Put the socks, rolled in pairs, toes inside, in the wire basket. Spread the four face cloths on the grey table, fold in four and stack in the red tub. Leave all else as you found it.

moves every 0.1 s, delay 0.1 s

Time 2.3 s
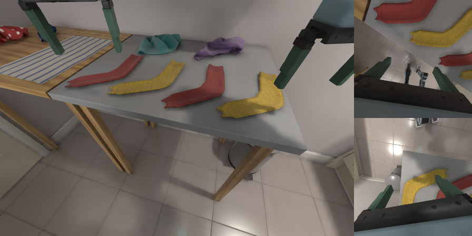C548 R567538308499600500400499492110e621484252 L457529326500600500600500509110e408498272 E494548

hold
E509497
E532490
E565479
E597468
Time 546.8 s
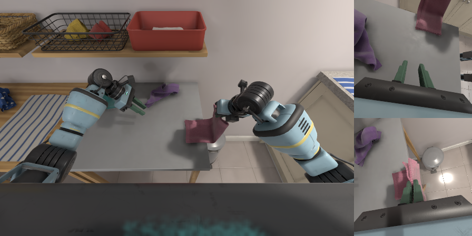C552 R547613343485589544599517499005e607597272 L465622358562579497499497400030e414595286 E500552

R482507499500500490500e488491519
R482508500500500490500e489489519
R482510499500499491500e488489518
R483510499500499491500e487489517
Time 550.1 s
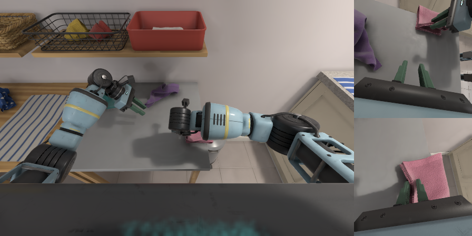C552 R519635343524587543597474500018e579578299 L465622357562579497499496400030e414595286 E500552

R496498500500500500504
R496497500
R495497500
R494495499
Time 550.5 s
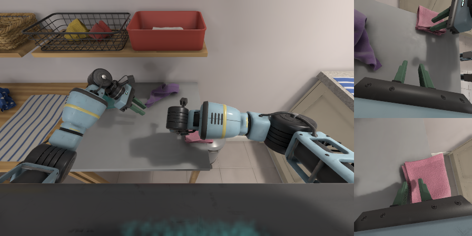C552 R517634343524587543597474500028e578578300 L465621357562579497499497400030e414595286 E500552

R494492498500500500504e495491504
R495490498e496489505
R496488498
R500487498500500503500
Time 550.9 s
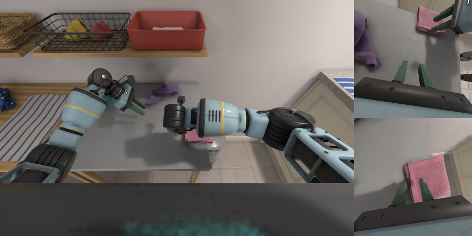C552 R515631343524587543597474499032e576575301 L465621358562579497499497400030e414595286 E500552

R503484499500500506503
R506485499500500508500
R508487499500500510500
R511492500500500512500
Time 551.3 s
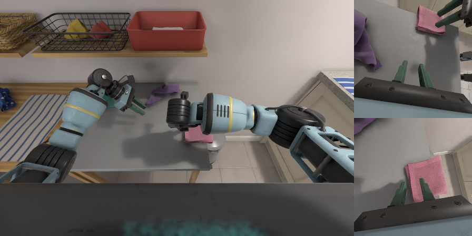C552 R515624342517589543598482500035e581573301 L465622358562579497499497400030e414595286 E500552

R514496500500500512505
R518497500499500511500
R521498499499500512500
R523498500500500513500
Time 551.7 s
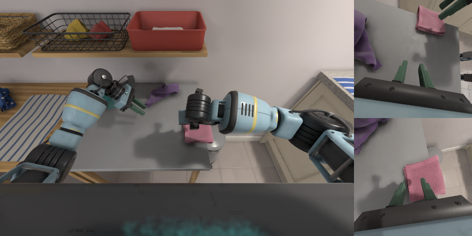C552 R521622341501590543600499500040e595574297 L465622358562579497499497400030e414595286 E500552

R524498500500500512505
R525499500500500513500
R524500499500500514505
R523501499500500514500
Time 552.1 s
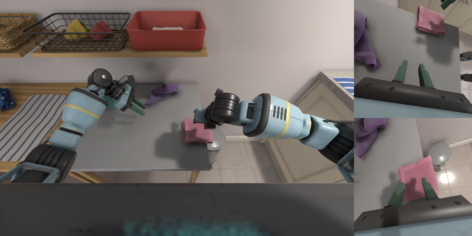C552 R532621341483588543598519499045e612575287 L465622358562579497499497400030e414595286 E500552

R523502499500500514505
R525505499500501515500
R526508498500501516505
R524510498500500516500e525493470
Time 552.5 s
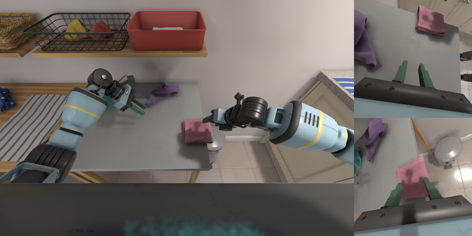C552 R542622341464582544591540499055e626574273 L465622358562579497499497400030e414595286 E500552

R521511498501500516505e520492474
R515511498501500515500
R509511499500500514503
R502513499500500514500
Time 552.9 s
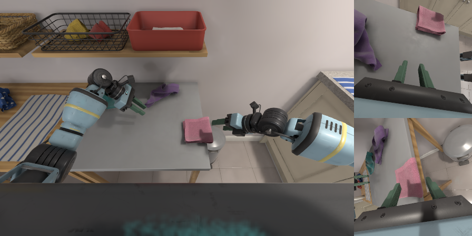C552 R552626340446571545579561499065e635572262 L465621358562579497499497400030e414595286 E500552

R498515500500500515504
R497517500500500515500
R496517501500500514503
R496517501500500513500
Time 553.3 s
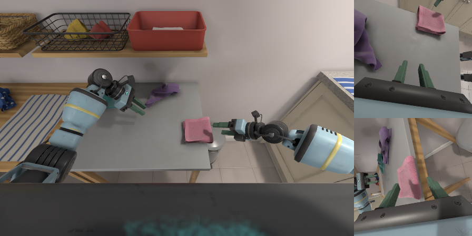C552 R552633340431557545564577499072e635575258 L465622358562579497499497400030e414595286 E500552

R497516500500500511503
R498512500500501509500
R498507500500501506500
R499504500
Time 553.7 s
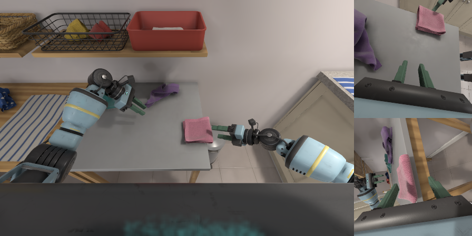C552 R551640340423544546549587499078e630587253 L465622358562579497499497400030e414595286 E500552

hold
hold
hold
R498500501
R495500502
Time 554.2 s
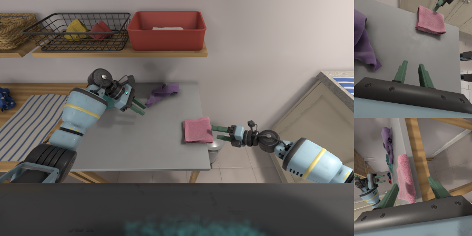C552 R550641340422543546547588499078e629589253 L465622358562579497499497400030e414595286 E500552

R491500503
R488501504501499501500
R486501505
R485501505
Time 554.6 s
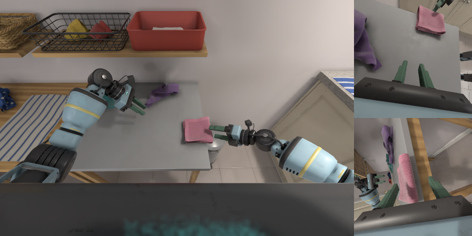C552 R547641341422542546547588500078e627590255 L465622358562579497499497400030e414595286 E500552

R487501506
R487501505
R490501503
R494501502
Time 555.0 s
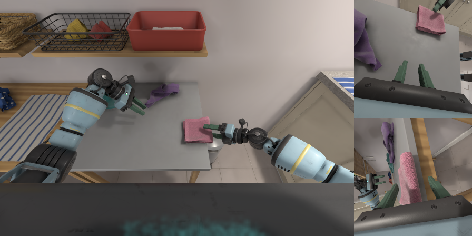C552 R541641344421542546547588500078e624592259 L465622358562579497499497400030e414595286 E500552

R497500501
hold
hold
hold
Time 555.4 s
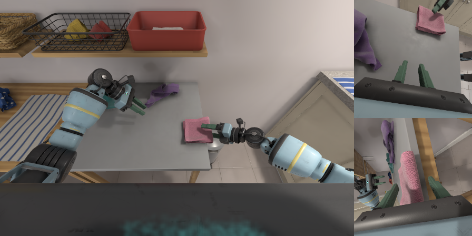C552 R539642344421542546547588500078e623592260 L465622358562579497499497400030e414595286 E500552

R501500500500500500489
hold
hold
hold
R500500500500500500489
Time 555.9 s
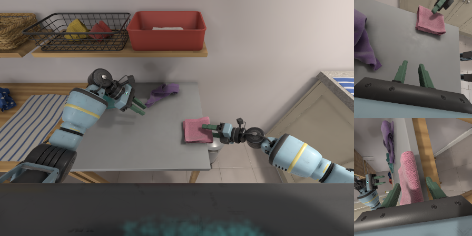C552 R539642344421542546547588500067e623592260 L465622358562579497499497400030e414595286 E500552

hold
R500499500500500500489
R501498500
R501498501500500500488
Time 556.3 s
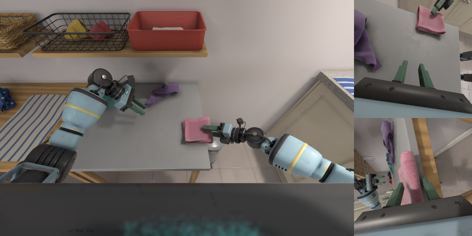C552 R539641344421542546547588500045e623592260 L465622358562579497499497400030e414595286 E500552

hold
R501499500500500500489
hold
R501499500500500500490
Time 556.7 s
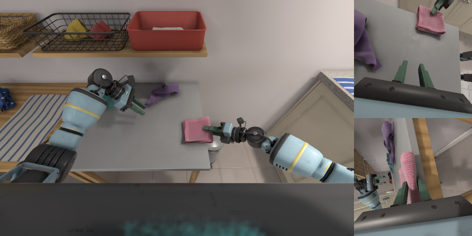C552 R540641344421542546547588500022e624591260 L465622358562579497499497400030e414595286 E500552

hold
R501499500500501500493
R501499500500501500493
R500500500500500500495
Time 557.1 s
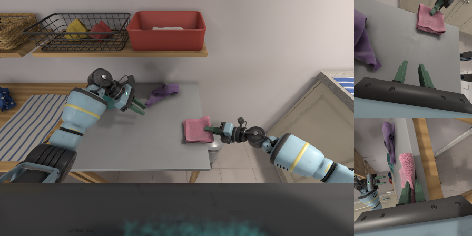C552 R540640344422542546547588500010e624591260 L465622358562579497499497400030e414595286 E500552

R500500500500500500495
R500500500500500500495
hold
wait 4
R499496500500500498500 L500500500500500500503
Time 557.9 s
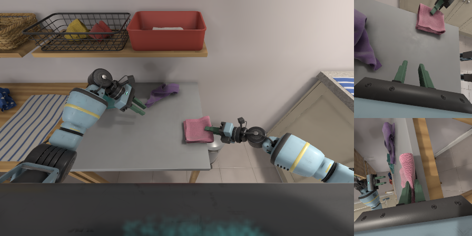C552 R540640345422542546547588500010e624591260 L465622358562579497499497400030e414595286 E500552

R498492501500500496500 L500500500501500500504
R496485501500499494500
R495480500500499493500e509468520 L500500499502500500500
R495476501500500492500e508465520 L501500498502500501500
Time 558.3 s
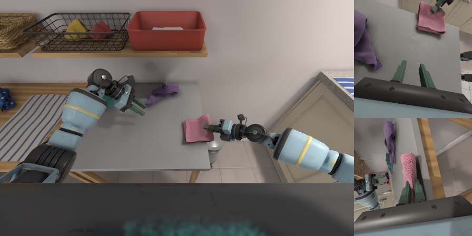C552 R539635345425547546553585500010e626584264 L465621358562579498499498400034e414595286 E500552

R494474500500500492500e505470516 L501500498503500501503
R495473501500500494500e504480509 L501499498504499500500
R496474501499500496500 L501500498504499500500
R496474502499500496500 L501500497504500501500
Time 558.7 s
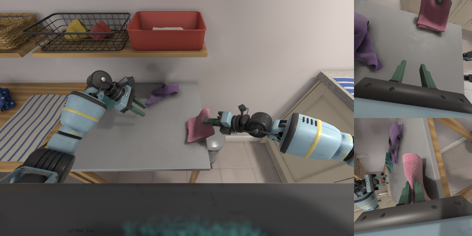C552 R536624345430554546561579500010e629572270 L465621356561579502500503400037e413597283 E500552

R496472502500500497500 L501498498505500501504
R495472502500500497500 L501499497505500501500
R495471502500500497500 L501500497505500501500
R495470501500500497500e500486506 L501499497505499501500
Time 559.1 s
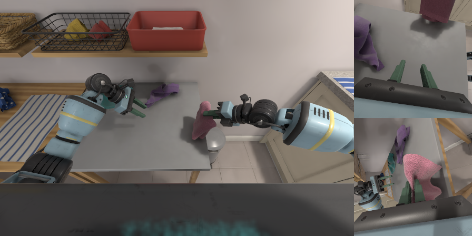C552 R534612346432558546565576500010e630568272 L466621355560580508500510401041e411599281 E500552

R496470501e500485506 L502499497506499501503
R496469502500500498500e500487506 L502499496506500501500
R496470502500500498500e499488507 L502501496506500501500
R495469502500500498500 L501500497507499501500
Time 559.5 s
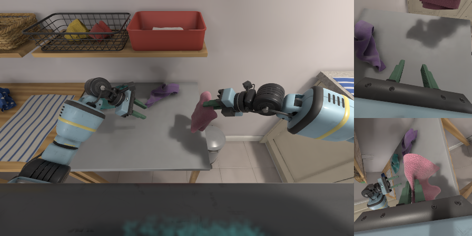C552 R533598346434560546567574500010e630562274 L467621354558580516500519402044e409601277 E500552

R495468502500500498500 L501498497507499501504
R495468502500500498500 L501499496507500501500
R495468502 L502499496507500501500
R495469502500500499500 L502499496507499501500
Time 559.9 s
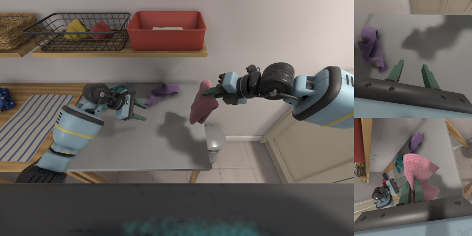C552 R530584347436561546569573500010e629557278 L467620352557578525501530405048e407604273 E500552

R495470503 L502498496507499501503
R495472503500500499500e495484508 L502499496507500502500
R495472503 L502499496507500501500
R494471504 L502499496506500501500
